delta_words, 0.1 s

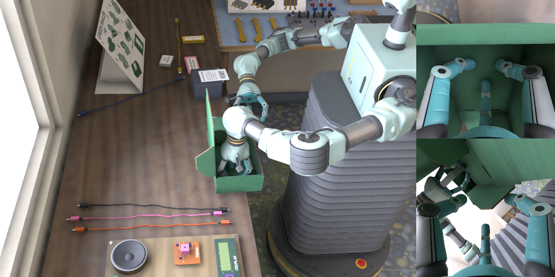R 191 1027 1174, 6 42 -91, 91 36 23, 72, tips 0 -44 147, 38 22 147, -38 22 147. L 119 1074 966, 0 100 1, -81 0 -58, 42, tips 0 28 147, 26 -14 147, -25 -14 147. Base. Camera 1892, 2 69 72, 100 -3 0

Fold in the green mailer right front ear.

R left 35 down 2 near 22 tipaway 0 open 1t500500500i499500500m500500500 L right 1 down 12 near 3 tipnear 1 close 4t500500500i498498501m504503500 B500500500
